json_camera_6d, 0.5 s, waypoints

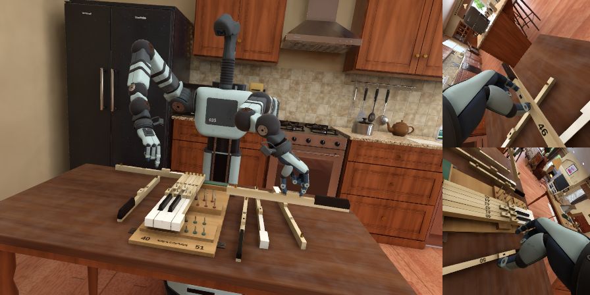R -242 49 935, -9 97 23, 60 24 -77, 43, tips 12 1 104, 13 77 105, 6 36 62, -8 33 56. L 207 126 767, -10 97 23, -98 -13 15, 19, tips 12 -17 104, 12 -60 105, 6 -37 58, -9 -30 54. Base. Camera 410, 10 -97 -23
{"right": {"position": [-0.242, 0.049, 0.935], "rotation": [0.797, -0.066, 0.600, 0.596, 0.236, -0.767], "gripper": 0.043, "thumb": [0.012, 0.001, 0.104], "index": [0.013, 0.077, 0.105], "middle": [0.006, 0.036, 0.062], "ring": [-0.008, 0.033, 0.056]}, "left": {"position": [0.207, 0.126, 0.767], "rotation": [-0.178, 0.205, -0.962, -0.979, -0.134, 0.153], "gripper": 0.019, "thumb": [0.012, -0.017, 0.104], "index": [0.012, -0.060, 0.105], "middle": [0.006, -0.037, 0.058], "ring": [-0.009, -0.030, 0.054]}, "base": [0.000, 0.000, 0.000]}

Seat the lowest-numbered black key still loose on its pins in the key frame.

{"right": {"position": [-0.241, 0.049, 0.935], "rotation": [0.797, -0.066, 0.600, 0.596, 0.236, -0.767], "gripper": 0.042, "thumb": [0.013, 0.001, 0.104], "index": [0.013, 0.077, 0.105], "middle": [0.006, 0.036, 0.062], "ring": [-0.008, 0.033, 0.055]}, "left": {"position": [0.160, 0.111, 0.796], "rotation": [-0.643, 0.116, -0.757, -0.759, -0.234, 0.608], "gripper": 0.004, "thumb": [0.013, -0.033, 0.100], "index": [0.015, -0.044, 0.101], "middle": [0.006, -0.037, 0.058], "ring": [-0.009, -0.030, 0.054]}, "base": [0.000, 0.000, 0.000]}
